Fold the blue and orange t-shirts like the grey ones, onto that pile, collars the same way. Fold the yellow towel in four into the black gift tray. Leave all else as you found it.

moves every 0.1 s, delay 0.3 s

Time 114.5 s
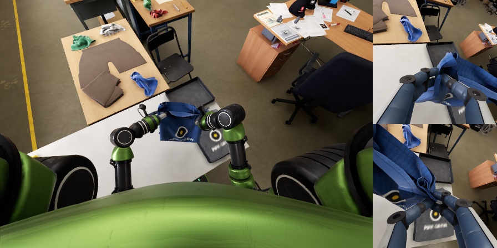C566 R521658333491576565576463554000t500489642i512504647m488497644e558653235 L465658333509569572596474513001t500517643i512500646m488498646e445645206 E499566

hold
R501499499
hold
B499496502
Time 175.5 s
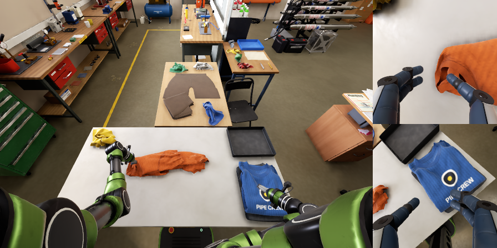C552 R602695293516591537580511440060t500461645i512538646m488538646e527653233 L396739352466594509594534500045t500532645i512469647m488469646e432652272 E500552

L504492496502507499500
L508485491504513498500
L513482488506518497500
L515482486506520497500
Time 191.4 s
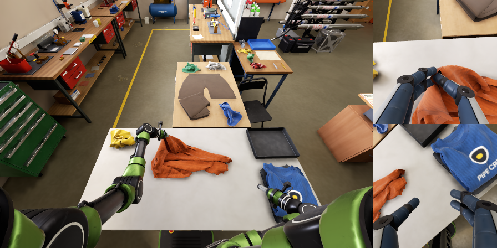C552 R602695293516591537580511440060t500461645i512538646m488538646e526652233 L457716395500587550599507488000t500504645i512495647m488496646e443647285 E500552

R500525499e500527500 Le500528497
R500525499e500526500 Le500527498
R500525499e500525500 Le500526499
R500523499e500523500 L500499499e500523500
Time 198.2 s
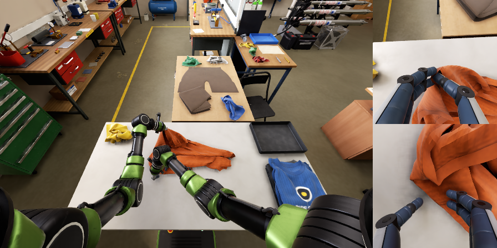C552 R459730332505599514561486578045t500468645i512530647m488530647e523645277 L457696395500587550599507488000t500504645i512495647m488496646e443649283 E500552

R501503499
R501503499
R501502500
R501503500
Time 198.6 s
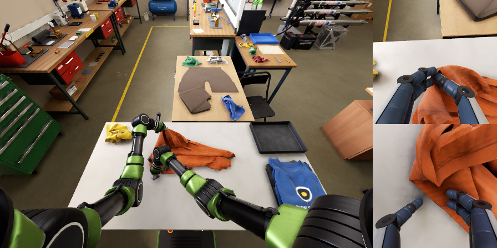C552 R459731332505599514561486578045t500468645i512530647m488530647e523645277 L457696395500587550599507488000t500504645i512495647m488496646e443649283 E500552

hold
hold
hold
Rt500503501i500495500m500495500
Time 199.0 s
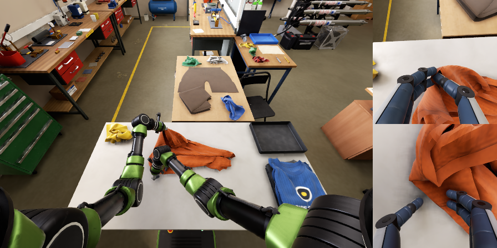C552 R459731332505599513561487578044t500469645i512530647m488530647e523645278 L457696395500587550599507488000t500504645i512495647m488496646e443649283 E500552

Rt500504501m500494500
R502502500i500494500
R503502500t500505500i500494500m500494500
R504502501t500505500i500494500m500494500
Rt500505500i500494500m500494500
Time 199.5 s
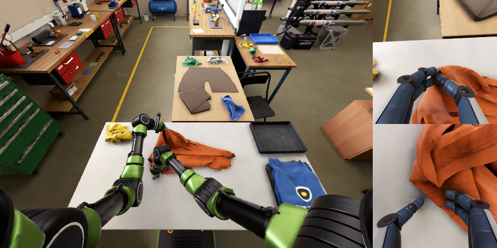C552 R459731332504599513561487578038t500471646i512526647m488526647e523645279 L457696395500587550599507488000t500504645i512495647m488496646e443649283 E500552

Rt500505500i500494500m500494500
R503501500t500505500i500494500m500494500
R503501500t500505500i500494500m500494500
R503501500t500505500i500494500m500494500
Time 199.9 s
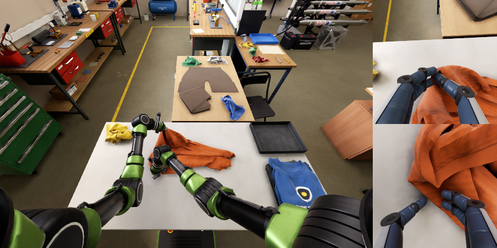C552 R459731333505599513561487578026t500476645i512520647m488519647e523645278 L457696395500587550599507488000t500504645i512495647m488496646e443649283 E500552

R503501500t500505500i500494499m500494499
R503501501t500504500i500494499m500494499
Rt500504500i500495500m500494500
R502501501t500504500i500496500
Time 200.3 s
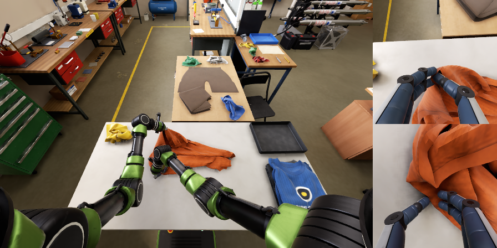C552 R460732333505599514561486578012t500483645i512512647m488512647e523645279 L457696395500587550599507488000t500504645i512495647m488496646e443649283 E500552

R502502501t500504500i500496500m500495500
Rt500504501i500495500m500494500
Rt500504501i500495500m500494500
R501501499t500504500i500495500m500495500
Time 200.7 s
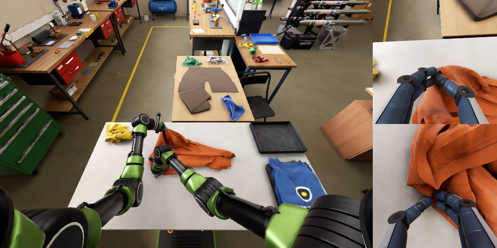C552 R460732333505599514561486578002t500488645i512507647m488507647e523644279 L457696395500587550599507488000t500504645i512495647m488496646e443649283 E500552

Rt500506500
Rt500506499i500496499
Rt500502499i500497499m500498499
Rt500514493i500487494m500489495
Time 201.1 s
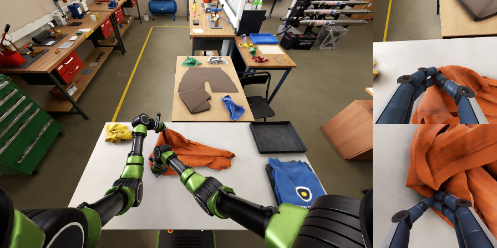C552 R460732334505599514561486578000t500491647i512504648m488502647e523644279 L457696395500587550599507488000t500504645i512495647m488496646e443649283 E500552

R502502499t500524485i500478488m500481489
Rt500531479i500472484m500476485
hold
hold
Rt500529481m500481488
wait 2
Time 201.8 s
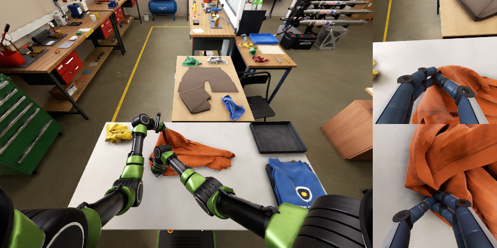C552 R460732334505599514561486578000t500494644i512504647m488496644e523644279 L457696395500587550599507488000t500504645i512495647m488496646e443649283 E500552

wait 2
R501497499e499495502 L501495499e500496502
R501490499e499488502 L501488499e500489502
R501480499e499480502 L501479499e500480502
R501471499i500473484e500475501 L501471499e500474502
R501466498t500528482e501473500 L501466499e500472502
R501467498e500472500 L501466498e500471502
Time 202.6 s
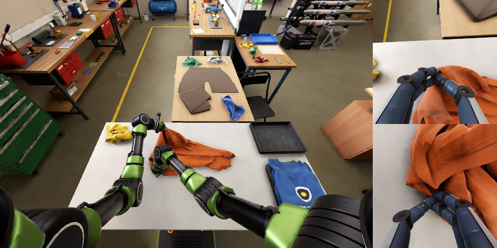C552 R460732333505599514561486578000t500494644i512504647m488496644e523645279 L457696395500587550599507488000t500504645i512495647m488496646e443650282 E500552

R501469498e499471501 L501468499e500471502
R501470499e499470502 L501470499e500471502
R501471499e498470502 L501472499e500471502
R501473500e498470503 L501474499e500471502
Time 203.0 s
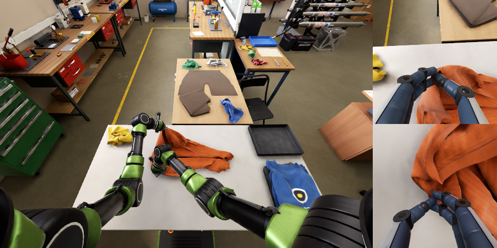C552 R460731333505599514561486578000t500495644i512504647m488496644e523646278 L457694395500587550599507488000t500504645i512495647m488496646e443650283 E500552

R501479499e496470505 L501479499e500472501
R501487499
hold
hold
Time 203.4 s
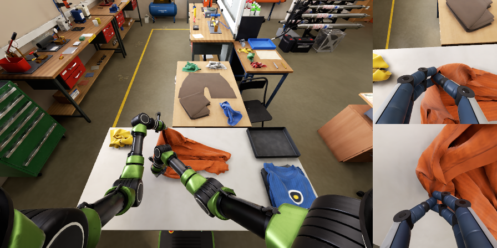C552 R460731333505599514561486578000t500496644i512504647m488496644e523646278 L457695395500587550599507488000t500504645i512495647m488496646e443650282 E500552

hold
Rt500523485
Ri500477486
hold
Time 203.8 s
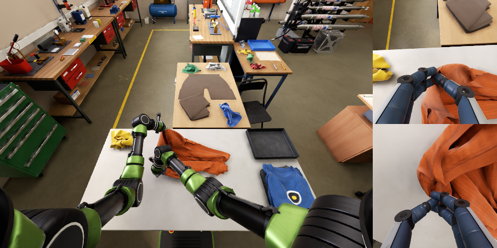C552 R460732333505599514561486578000t500499642i512500646m488494644e523644279 L457696395500587550599507488000t500504645i512495647m488496646e443649283 E500552

hold
hold
hold
hold
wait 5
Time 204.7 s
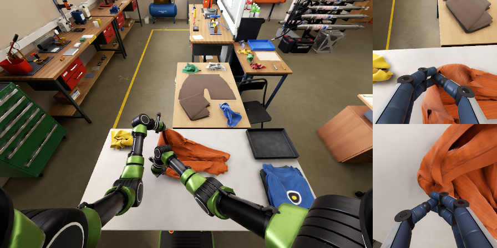C552 R460732333505599514561486578000t500499642i512499646m488494644e523644279 L457696395500587550599507488000t500504645i512495647m488496646e443649282 E500552

hold
R501497498499499500500t500522485i500479487m500484490
R501495498499497500500t500510493i500491493m500496496
R501493498498496501500t500486501i500515500m500520502
R501492497498496501500t500471503i500533501m500534503
R502492497498496501500t500470504i500532501
R502493496498496501500t500475503i500523501m500527502
R502493497498496501500m500514500
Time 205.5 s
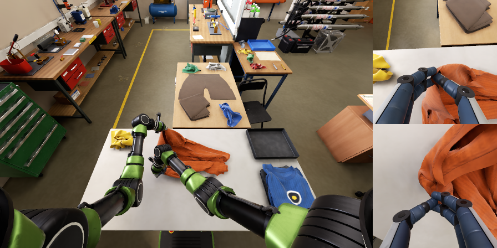C552 R460731333504599512559488580000t500496641i512505645m488500643e523644279 L457696395500587550599507488000t500504645i512495647m488496646e443649282 E500552

R501493497498496501500
R501492497498496501500
R501492497498496501500
R501492497498496501500
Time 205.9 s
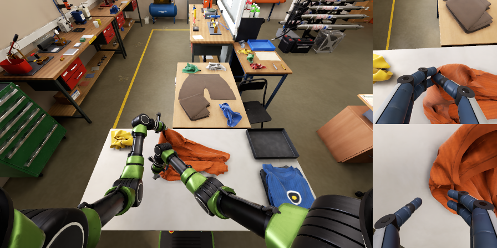C552 R461729332503599510556490583050t500465646i512533647m488532647e523645279 L457696395500587550599507488000t500504645i512495647m488496646e443649282 E500552

R502493497498496501500
hold
hold
hold
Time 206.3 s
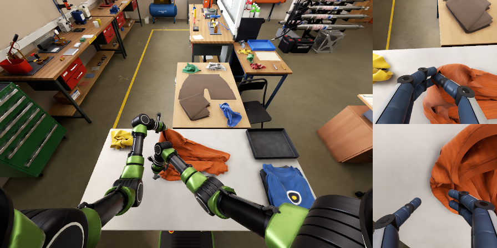C552 R461726331501600508551493586052t500464646i512534647m488534646e524645279 L457696395500587550599507488000t500504645i512495647m488496646e443649282 E500552

hold
hold
hold
hold
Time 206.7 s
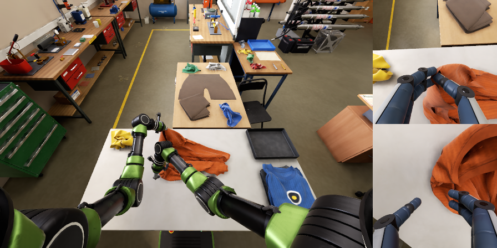C552 R461726331501600507550494586052t500464646i512534647m488534646e524645279 L457696395500587550599507488000t500504645i512495647m488496646e443649282 E500552

L501498499
R501502499
R501506499e499506502 Le500506502
R501511499e500512501 L501498498e500511502
R501515499e500518501 Le500517503
R501518499e500520501 Le500519504
R501521499e500522501 Le500521505
R501523499e500524501 L500498499e500522505
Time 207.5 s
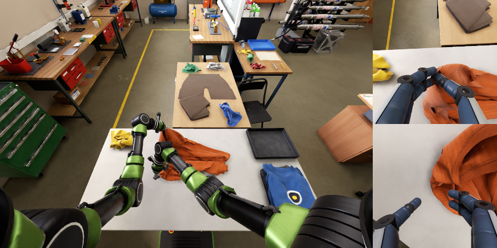C552 R461726331501600507550494586052t500464646i512534647m488534646e524644280 L457695395500587550599507488000t500504645i512495647m488496646e443649283 E500552

R500524499e500525501 Le500523506
R500524499e499525501 Le500523506
R500523499e499524501 L501499499e500521506
R501521499e500521501 Le500519506
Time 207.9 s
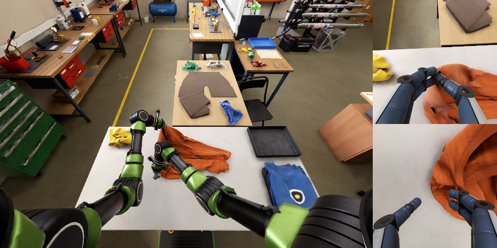C552 R461726331501600507550494586052t500464646i512534647m488534646e524645279 L457687395500586550599507488000t500504645i512495647m488496646e443649283 E500552

R501518499e500518501 Le500515506
R501514499e500513501 L501499499
R501509499e500509501
Re500504501
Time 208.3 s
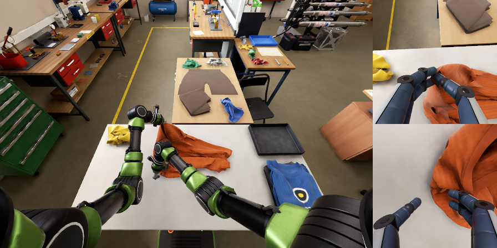C552 R461725331501600507550494586052t500464646i512534647m488534646e524644279 L457679395500587550599507488000t500504645i512495647m488496646e443648284 E500552

hold
hold
hold
hold
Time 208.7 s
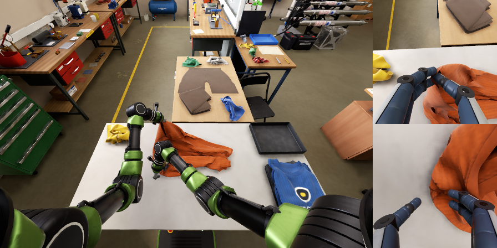C552 R461725331501600507550494586052t500464646i512534647m488534646e524645279 L457675395500587550599507488000t500504645i512495647m488496646e443648285 E500552

R500507497499498501500
R499513495499496501500
R499518493499494500500
R498518493499494500500
R499513495
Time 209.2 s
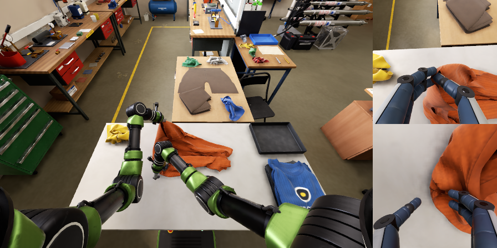C552 R461727331500600507549494587052t500464646i512534647m488534646e524644280 L457675395500587550599507488000t500504645i512495647m488496646e443648286 E500552

R500507497
hold
hold
hold
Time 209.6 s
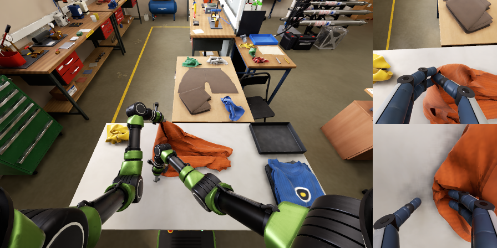C552 R460732329500600505544495590052t500464646i512534647m488534646e521642282 L457675395500587550599507488000t500504645i512495647m488496646e443648285 E500552

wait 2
R501500499
R501501499
R501502499
R501502499
R501502499
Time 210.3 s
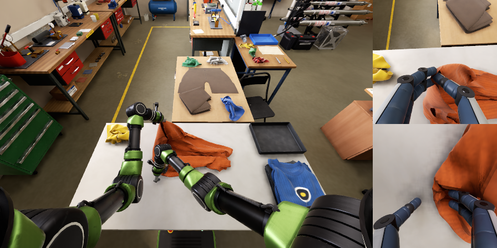C552 R460733329500600505544495590052t500464646i512534647m488534646e520642282 L457675395500587550599507488000t500504645i512495647m488496646e443648285 E500552

R501502499
R501503499
R501503499
hold
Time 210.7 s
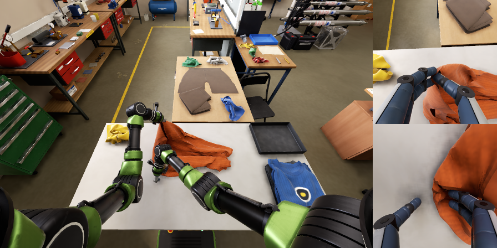C552 R460734329500600505544495590052t500464646i512534647m488534646e520641283 L457675395500587550599507488000t500504645i512495647m488496646e443648285 E500552

hold
hold
hold
Rt500502500i500499500m500498500
Rt500505500i500495500m500495500
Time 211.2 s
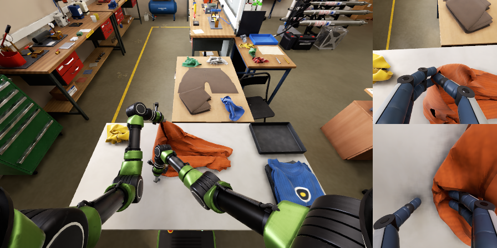C552 R460734330500600506544495590052t500464646i512534646m488534646e520641283 L457675395500587550599507488000t500504645i512495647m488496646e443648286 E500552

hold
R502501500t500505500m500495500
Rt500505500i500495500m500495500 L501499499
R502501500t500505500m500495500
R502501500t500505500i500496500m500495500
R502501500t500505500i500496500m500495500
R502501500t500505500i500496500m500495500
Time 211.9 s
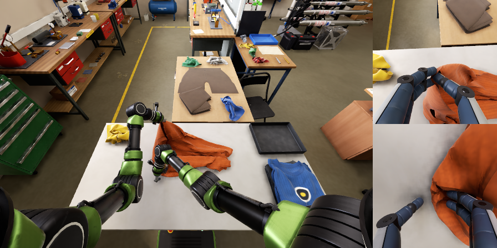C552 R460734330500600506544495590042t500470646i512530646m488529647e520641284 L457675395500587550599507488000t500504645i512495647m488496646e443648286 E500552

R502501500t500505500i500496501m500495500
R502501500t500505500i500496501m500495500
R502501500t500505500i500496501m500495500
Rt500505500i500495500m500495500
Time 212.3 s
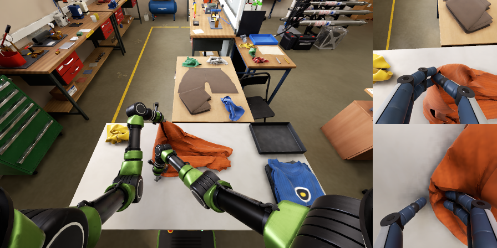C552 R460734330500600506544495590032t500476646i512527646m488523647e519641284 L457675395500587550599507488000t500504645i512495647m488496646e443648286 E500552

R502501499t500505500i500495500m500495500
R502501499t500505500i500495500m500495500
R502502500t500505500i500496500m500495500
Rt500505500i500496501m500494500
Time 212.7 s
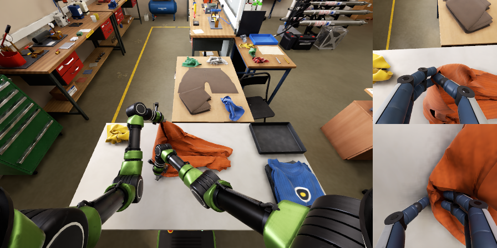C552 R460734331500600506544495590022t500482646i512524646m488518647e519640284 L457675395500587550599507488000t500504645i512495647m488496646e443648286 E500552

R502501499t500505500i500496501m500494500
Rt500505500i500496501m500494500
R502502498t500506500i500495500m500494500
Rt500506500i500495500m500494500
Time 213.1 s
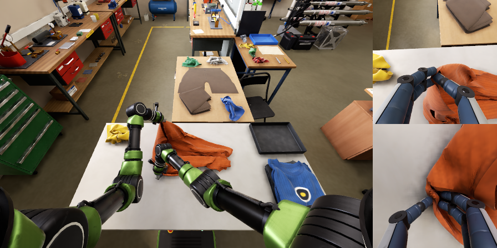C552 R460734332500600506544495590010t500488646i512518646m488512647e519640285 L457675395500587550599507488000t500504645i512495647m488496646e443648286 E500552

Rt500506499i500495500m500493499
Rt500506499i500495500m500495499
R502502497t500502499i500495500m500498499
Ri500495500
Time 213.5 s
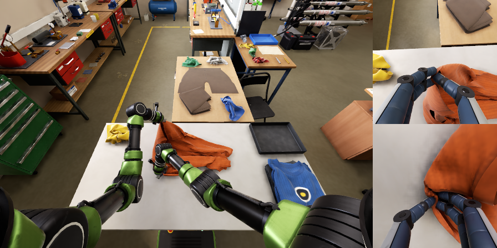C552 R461734332500600506544495590001t500493646i512514646m488508648e519640285 L457675395500587550599507488000t500504645i512495647m488496646e443648286 E500552

Ri500494500
Rt500506498i500498499m500495498
Rt500517491i500489495m500486494
Rt500527483i500481490m500478488
Rt500531478i500477488m500473485
Rt500530480
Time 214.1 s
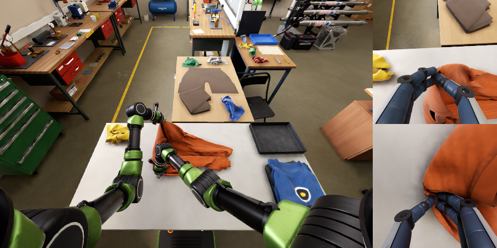C552 R461734332500600506544495590000t500494646i512510647m488507648e519640285 L457675395500587550599507488000t500504645i512495647m488496646e443648286 E500552

Rt500529480i500479489
Rm500475486
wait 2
R502500499 L501498499
R502496498e498492503 L501494499e500494502
R502488498e498483503 L501486499e500486502
R501478499e499476503 L501476499e500477502
R501468499e501474500 L501469499e500473503
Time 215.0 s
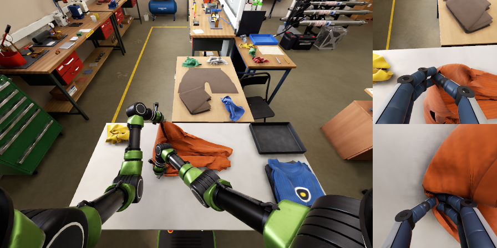C552 R461734332500600505544495590000t500496645i512509645m488506647e519640285 L457675395500587550599507488000t500504645i512495647m488496646e443648286 E500552

R501466499e501473500 L501466498e500471503
R501468498e500472501 L501468498e500471503
R501470499e499471502 L501470499e500471502
R501471499e499471502 L501472499e500471502
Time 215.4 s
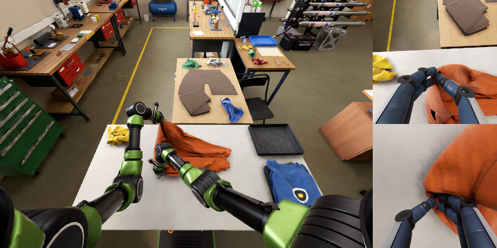C552 R461734331500600505544495590000t500496645i512509645m488506647e520641284 L457674395500587550599507488000t500504645i512495647m488496646e443649285 E500552

R501474499e498469504 L501474499e500472501
R501480499e496469506 L501480499e500474500
hold
hold
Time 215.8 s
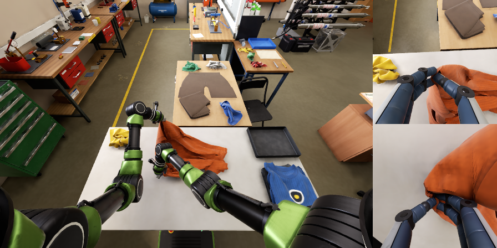C552 R461733331500600505544495590000t500496645i512509645m488506647e520642284 L457673395500587550599507488000t500504645i512495647m488496646e443649286 E500552

hold
hold
hold
hold
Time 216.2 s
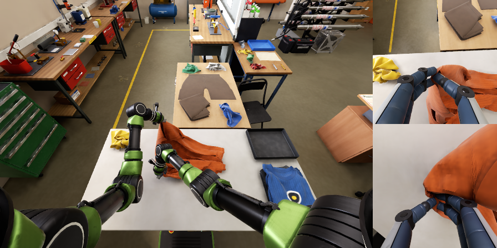C552 R461735331500600505544495590000t500497645i512509645m488506647e519640285 L457675395500587550599507488000t500504645i512495647m488496646e443648285 E500552

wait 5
R510489500503502501500 L500495498501498498500
R519478500506503501500 L500492498502495497500
R528469500509505502500 L499488498502493496500
R534462501512506502500 L500485498503492495500
R538458503513507502500 L499483498503491494500
